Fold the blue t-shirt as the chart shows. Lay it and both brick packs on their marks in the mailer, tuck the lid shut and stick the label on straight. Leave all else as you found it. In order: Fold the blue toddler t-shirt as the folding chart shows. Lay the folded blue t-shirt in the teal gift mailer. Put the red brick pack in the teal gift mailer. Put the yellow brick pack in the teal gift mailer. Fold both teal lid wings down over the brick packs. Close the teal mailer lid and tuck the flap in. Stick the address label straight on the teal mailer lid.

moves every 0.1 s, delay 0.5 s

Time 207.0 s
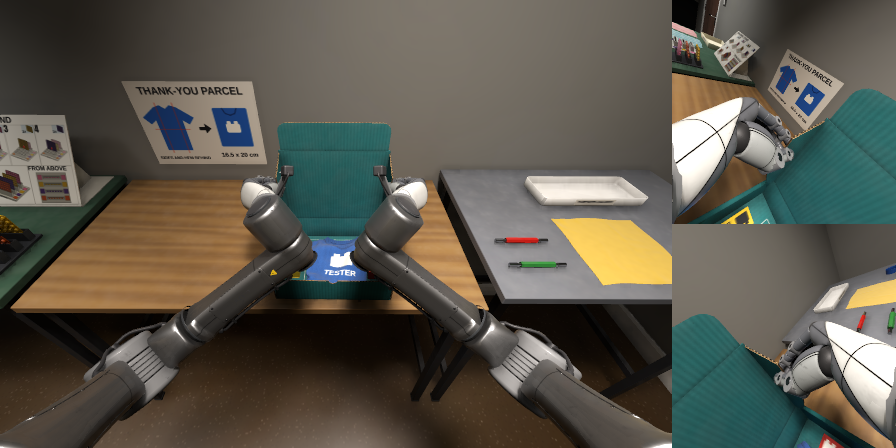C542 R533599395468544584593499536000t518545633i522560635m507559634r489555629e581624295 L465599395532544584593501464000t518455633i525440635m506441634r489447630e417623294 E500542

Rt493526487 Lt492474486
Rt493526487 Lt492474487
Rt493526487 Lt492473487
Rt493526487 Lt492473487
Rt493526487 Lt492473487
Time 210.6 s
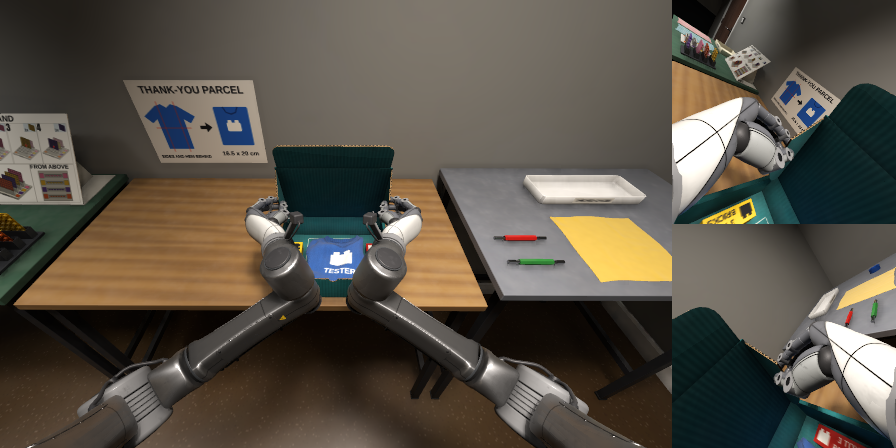C542 R531606384474525593595493529000t518544632i525561635m506559634r489555629e582632283 L466606384526525593596507472000t518455632i524439635m506441634r489448629e416632282 E500542

R496503493503498499500t493526487i495483493 L504504493504501501500t492474487
R496504492504498500500t493526487i495482492 L503505492504501501500t492474487i496517493
R497505492505499500500t493526487 L502506491505501500500t492474487
R497506492505499499500t493526487i496481492 L502507491505501500500t492474487
R497506492505499499500t493526487i497480491 L502507492505501501500t492474487
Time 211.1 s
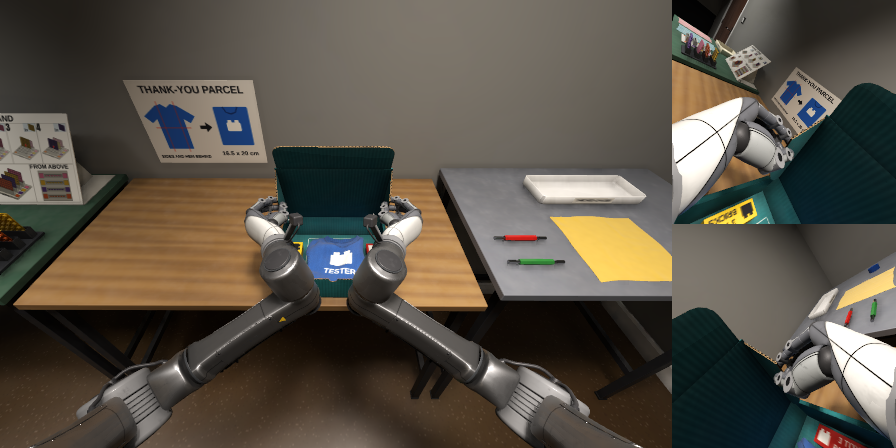C542 R532606383474523594596493528000t518544632i527561635m506559634r489555629e583633282 L466607383525524594596507472000t518455632i527439635m506441634r489448629e416633281 E500542

R498506493505499500500t493526487 L502507493505501501500t493474487e493500495
R498507493504498500500t493526487i497481492 L502508493505501501500t493474488
R497508493504498499500t494527487i495485494 L502508493504502501500t493474487
R497508494505498499500t494527487e506500497 L502508493504502501500t493474487i496518492
R497507495504498499500t494526487i494484493e506499499 L502508494504501501500t493474487
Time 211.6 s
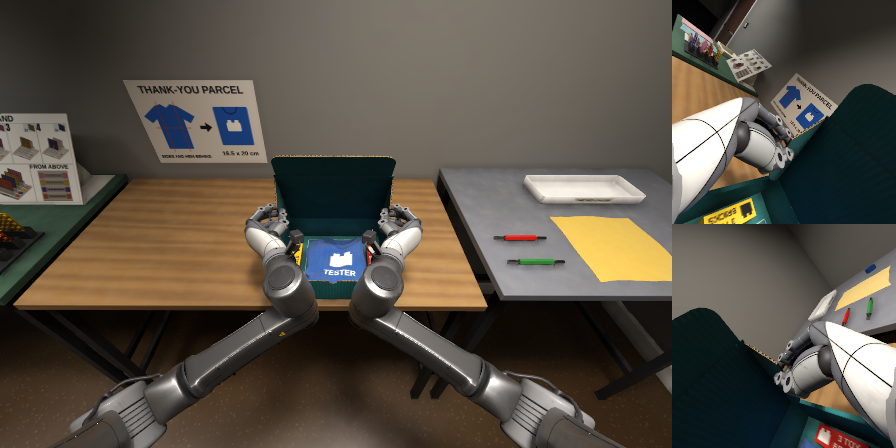C542 R532609379475515596596490526000t518544632i524561635m506559634r489555629e584635277 L466609379524515596596509474000t518455632i526439634m506441634r489448629e415635276 E500542

R497507496503498498500t494526487i495482492 L503508495503501501500t493474487e502505491
R498506497502499499500t494526487 L503507497502502501500t493474487i494517493e505506489
R498504498502499499500t494526487i495481492 L503505498502502501500t493474487e504505491
Rt494526487i495482492m500496498 Lt493474487e502503496
R497501501t494526487 Lt493474488i497519492
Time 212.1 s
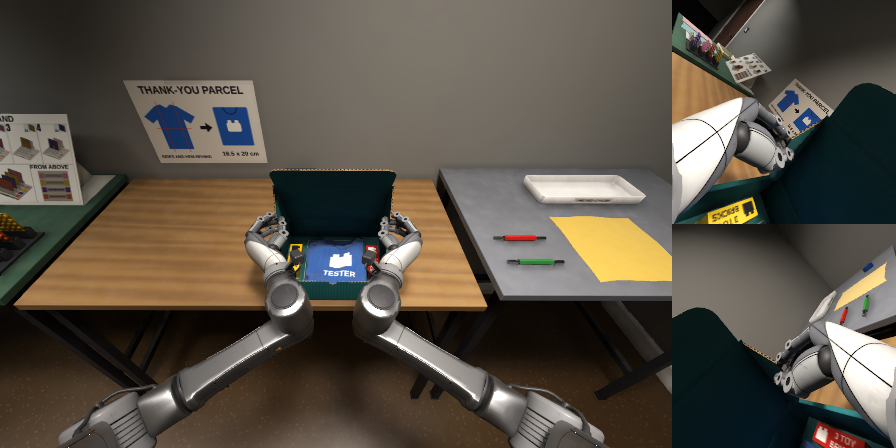C542 R532613376475506597596489526000t518544633i527561635m506558634r489555629e587636274 L466613376524507597596511475000t518455633i527439634m506441634r489448629e412636273 E500542

Rt494526487i496481491 Lt493474487
R497500500t494526487i495482492 Lt493474487
Rt494526487 Lt493474487
R497500499t494526487 L502502500t493474487
R497501498499498499500t494526487i494482492 L502503499t493474487
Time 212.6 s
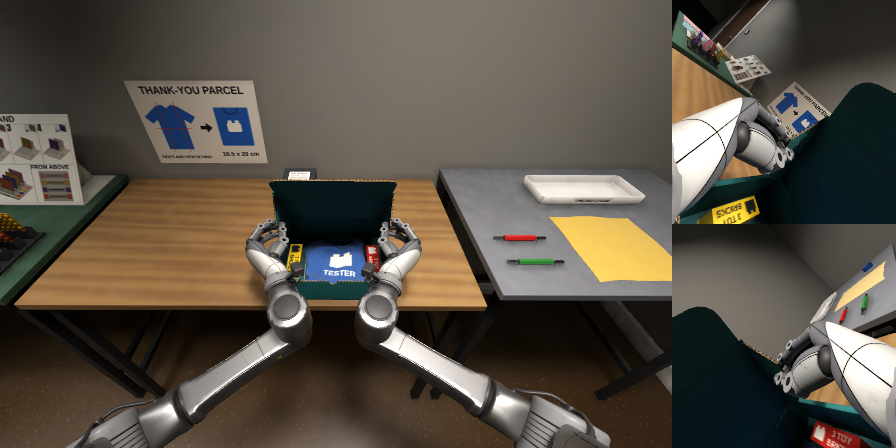C542 R532615375475502597596487525000t518544633i527561635m506558634r489555629e587636273 L466615375524503597596512475000t518455633i524439634m506441634r489448629e414638269 E500542

R497503497t495526487 L502505497t493474487
R497504496499499499500t495526487 L501506496498501501500t493474487
R498505496498499499500t494526487i496480491 L501507496t493474487
R498506497t494526487i496480491 L501508497t493474487
R498507498t495526487i494481492 L501509498t493474487
R497508500t495527487i491486494 L502508500498502501500t493474487
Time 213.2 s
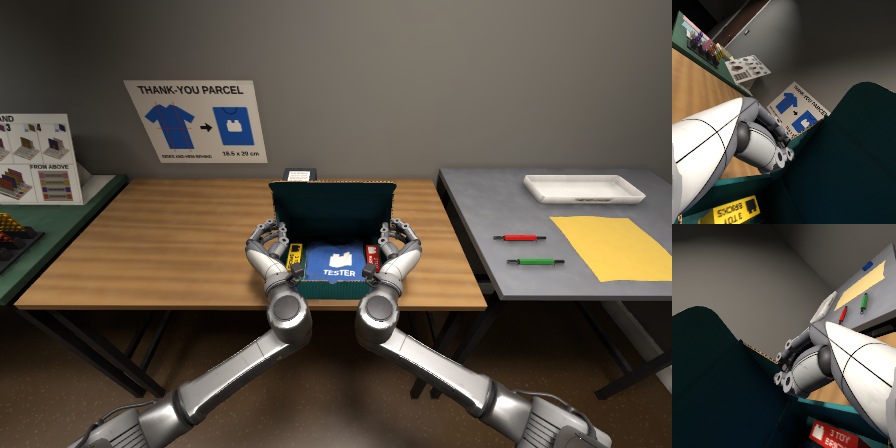C542 R532615374475503597596487526000t518544633i526561635m506559634r489555629e587636272 L466615374524503597596513475000t518455633i524440635m506441634r489448629e414638268 E500542

R497508503499498498500t495527487i492483493 L501509503t493474487
R497508504499497498500t495526487i494481491 L501510505499503501500t493474487
R498508505499497498500t495525487i496479490e499502496 L501510505499503501500t493474487
R499507505499497498500t494525487i499477489e497504494 L501509505499503501500t493474487
R499507504t494525487e498502496 L501508505499503502500t493474487
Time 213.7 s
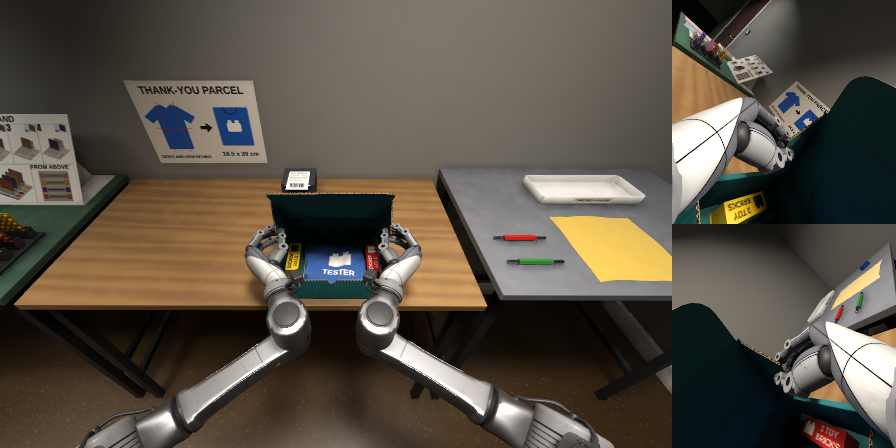C542 R532619373475504597596488526000t518544633i527560635m506558634r489555629e587637271 L465619373525504597596513475000t518455633i524440634m506441634r489448629e414639266 E500542

R498507504500497499500t495526487i494482492e500500499 L501508505t493474487
R497506505500497498500t495526488i496480491e499500499 L501508505499503501500t493473487e503501498
R498506505t495526487i497479490e496503497 L502508506t493474487e507505494
R499506505499498499500t494526487i500478489e494504495 L502507505498503501500t493474487e508505494
R499506505499497499500t494526487i502478489e494504494 L501506504t493473487e507504494
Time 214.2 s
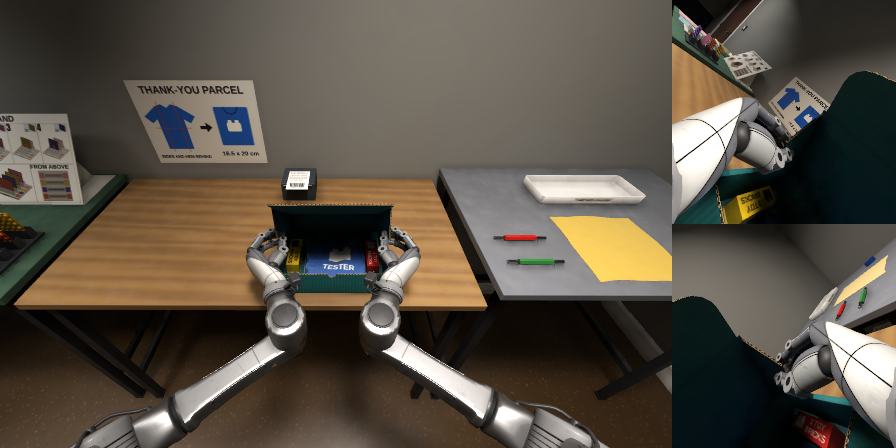C542 R532623376472505596595486528000t518545632i526560635m506558634r489555629e587638269 L465623375527504596595514472000t518456633i524440634m506442634r489448629e412638266 E500542

R499504504t494526487e495503495 L501505504499502502500t493473487e506503496
R498503502t494526487i499479490e496502497 L502504503t493473487e505503497
R498501501t493526487e497501499 L502503502t493473487e504502498
R498500501t493526487e499500500 Lt493473487m500506497
Rt493526487 L502502500t493473487i498518492
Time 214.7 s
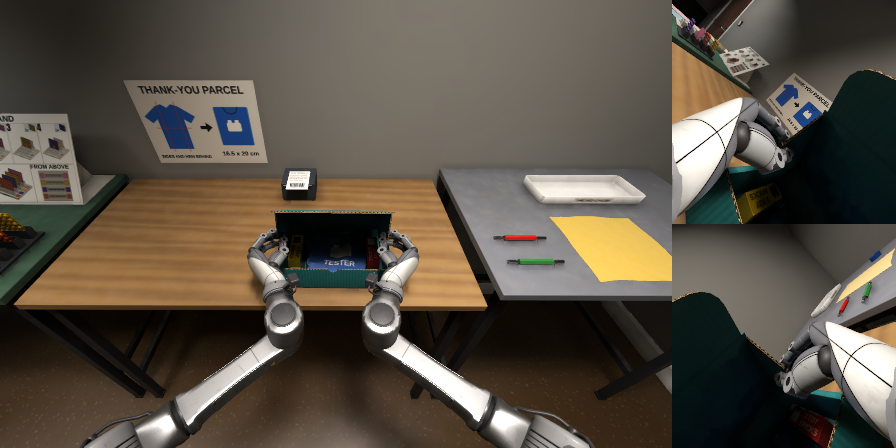C542 R532626378470505595594485531000t518544632i522560634m506559634r489555629e585640266 L465626378530505595594515470000t518456633i524440634m506442634r489448629e415640264 E500542

Rt493526487 Lt493473487
Rt493526487 Lt493473486m499506497
Rt496513495i499489496m500498499 Lt493473487i496517493
Rt500499500i500499500m500499500 Lt493473486i496516493
Ri500501500m500501500r500501500 Lt493473486
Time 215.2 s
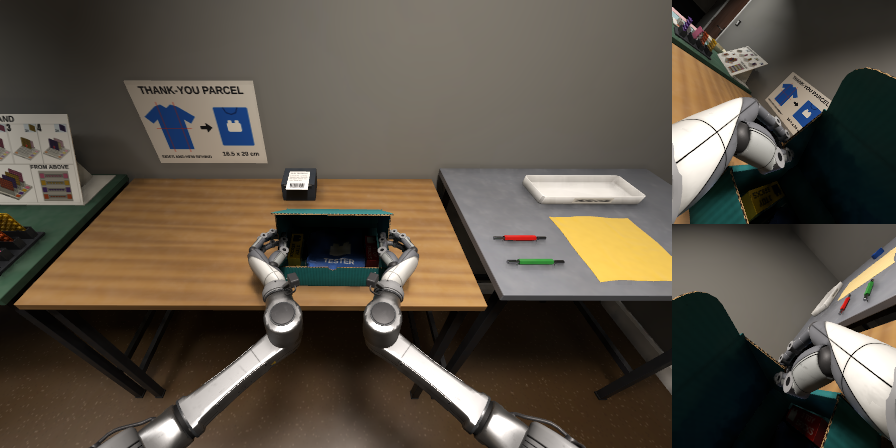C542 R533627379469506595594485531000t518544632i523560634m506559634r489555629e583641265 L465627379530505595594516469000t518456633i524440634m507442634r489448629e416641262 E500542

Lt493473486i497517492
R498499500500499499500t500500499i500500499m500502500r500502500 Lt493473486
Ri500500499m500502500r500502500 Lt493473487
Rt499495500i500503499m500505500r500506500 Lt493473486i496516493
Rt498489501i501508500m500508501r500511501 Lt494473486
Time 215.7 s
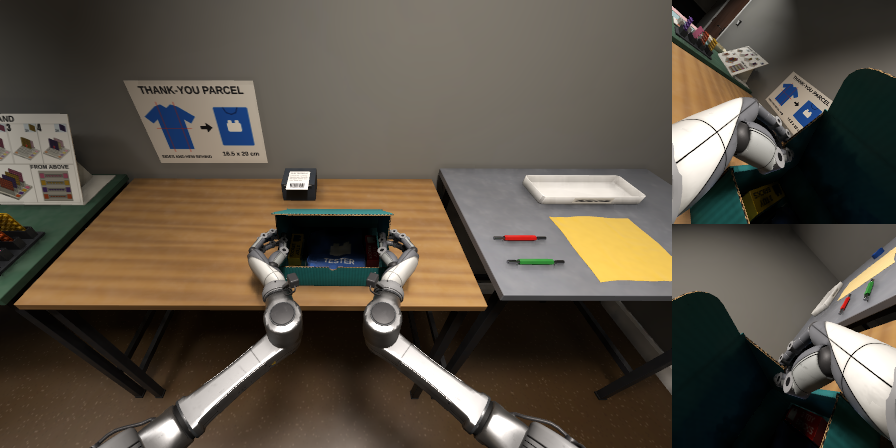C542 R532627379469506595594485531002t517542633i523561635m506559634r489555629e583641265 L465627379530505595594515469000t518456633i525440634m506442634r489448629e417641262 E500542

Ri501509501m500508501r500512502 Lt494473486
Ri502507501 Lt494473486
Rt500498501i502504500m500503500r500504501 Lt494473486
Rt500499501 Lt494473486
Ri500499500r500501500 Lt494473487
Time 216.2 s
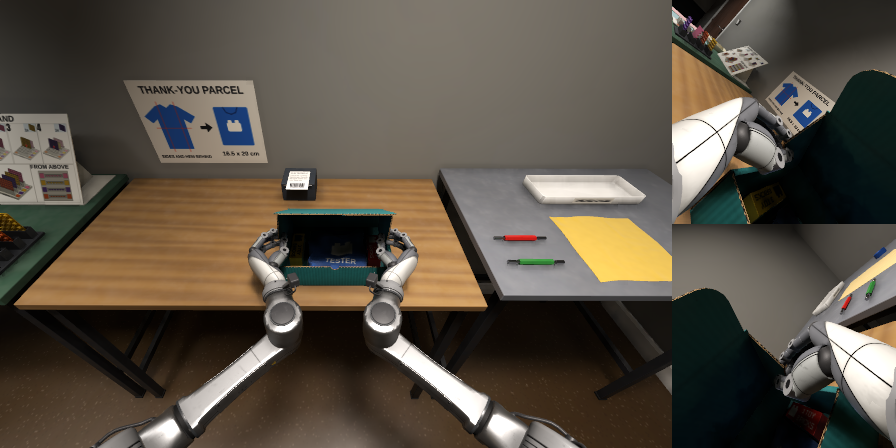C542 R532627379469506595593484532013t517538633i523568635m506565634r489562629e583641265 L465627379530505595594515469000t518456633i527441634m506442634r489448629e417641262 E500542

Ri499497500 Lt494473487
Rm501500501 Lt494473487i495516493
Ri499497500 Lt494472487m500505498
Ri500497500m501499501 Lt495472487
R500499497i500496500 Lt495473487
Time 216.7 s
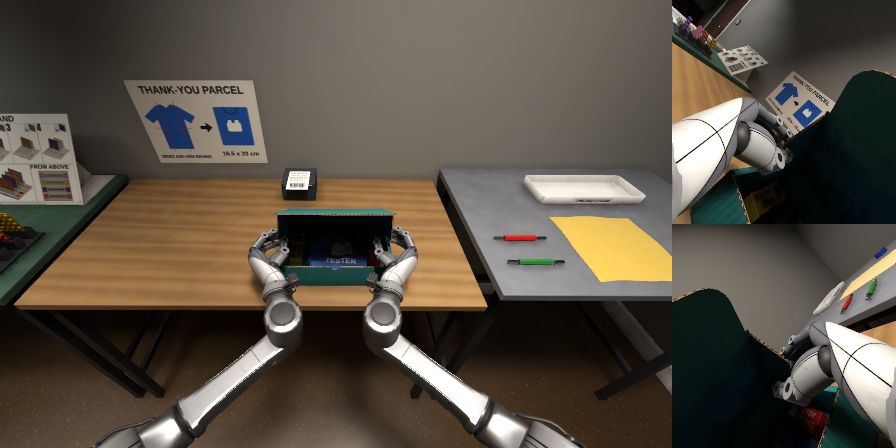C542 R532627379468506595593484532026t515531634i525575635m506572635r489571631e584641265 L465627379530506595594515469000t518456633i527441634m506442634r489448629e417641262 E500542

R500499494 Lt494473486i497517492
R500499489500499500500m499499499r500501500 Lt494473486
R500499485 Lt495473486
R500498482500498500500t500499500 Lt495473487i495516493
R501497480i500497499 Lt495473487
R502497481499498500500m500501500r500501500 Lt495473486i496517492
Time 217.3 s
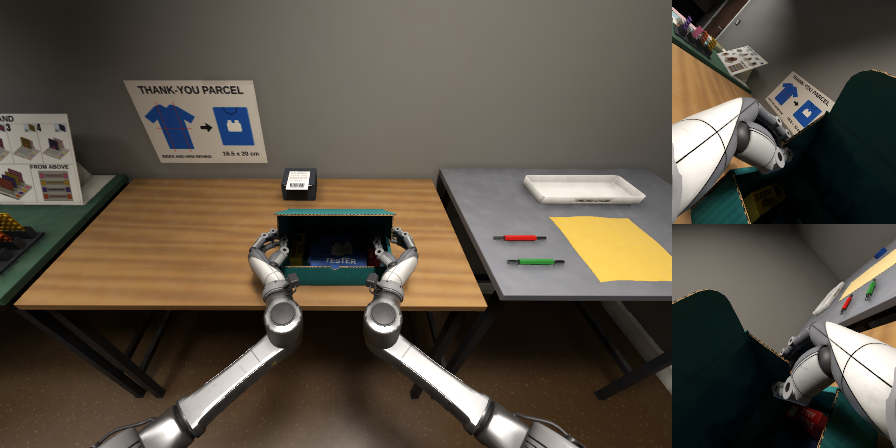C542 R532627378468506595593484532026t515531634i525573636m507572636r489571631e584641264 L465627379530506595594516469000t518456633i525441634m506442634r489448629e417641262 E500542

R502497483499498500500t500499500i500498499 Lt495473487i498519492m500506497
R503497486499498500500t500499500i500500499m500502500r500501500e510499492 Lt495473487
R505495488498498500500i500501500m500501500 Lt495472486i495517492
R508494490497498499500t500499500i500503500m500501500r500501500 Lt496471486i492515493
R511494491496497499500i500502501 Lt496471486m499504498
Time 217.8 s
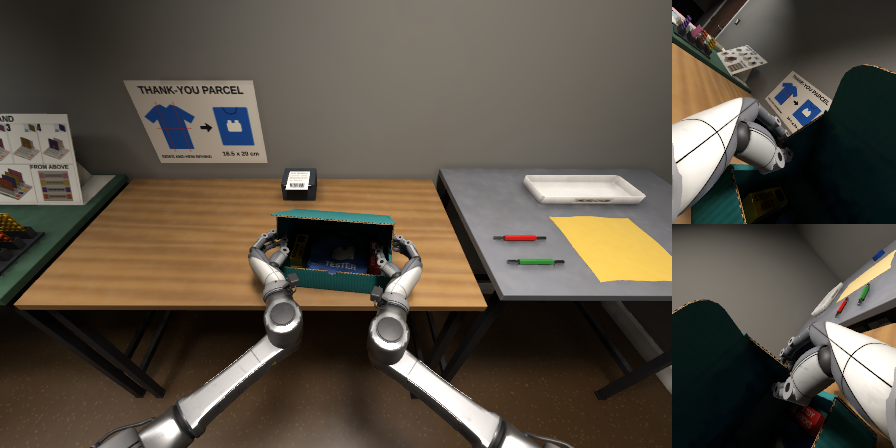C542 R532627369465507594592485535025t515530634i525572636m506571635r489572631e587642256 L465628379531506595594516469000t518455633i524441634m506442634r489448629e416641262 E500542

R514493492494497500500t500498500m500501500r500502500 Lt496471486i494517492
R518491493493498499500m500501500r500501500 Lt496472486i496518492
R519490495493498499500i500501500m500502500r500501500e520492497 Lt496471486i498519491m500506497
R518490497493497499500m500501500 Lt496472486i500520491
R515492498494498499500t500499500m500501500r500501500 Lt496472486
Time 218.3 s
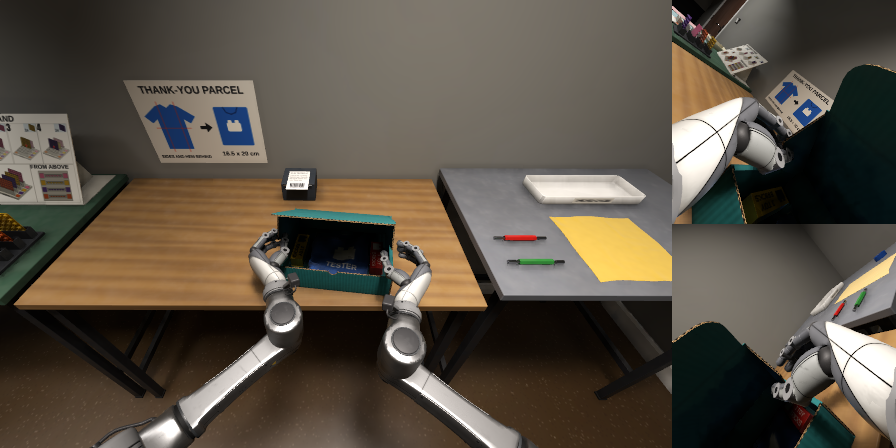C542 R536624363461512591590486540028t515529634i525573635m506573635r489573631e593641251 L465628379531506595594515468000t518456633i525441634m506443634r489448629e417641262 E500542

R511494498496499499500 Lt495472486
R506496499497499499500 Lt495471486i497518492
R502498499 Lt495471486m500505498
Lt495471486
Lt496471485i492516492
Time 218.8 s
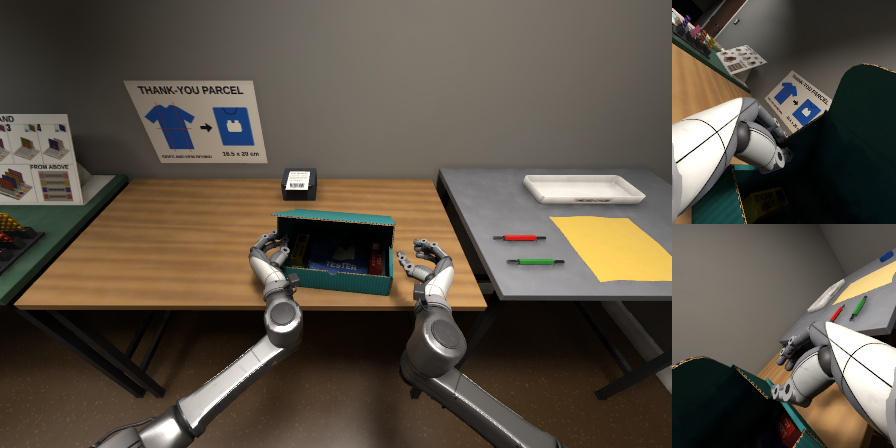C542 R545621360457525587588491546031t515527634i525575636m506575636r489575631e603637249 L465628379531506595594516468000t518455633i525441634m506443634r489448629e416641262 E500542

Lt496470485
R500499499 Lt497470485i492517492
Lt497471485i495518491
R500498499 Lt496471486i497519491
R502496500498500500500 Lt496471486i501519491
